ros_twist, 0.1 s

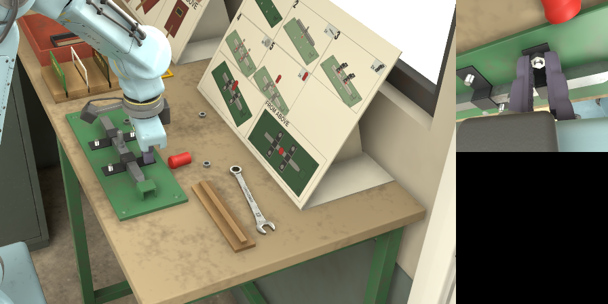R 413 185 946, 1 0 -100, -13 -99 -1, 12. Camera 111 -741 1667, 36 72 -60, 90 -43 2

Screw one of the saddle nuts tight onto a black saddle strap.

twist: {linear: {x: 0.011, y: 0.001, z: 0.000}, angular: {x: -0.02, y: -0.06, z: -2.01}}
gripper: {position: 0.000}
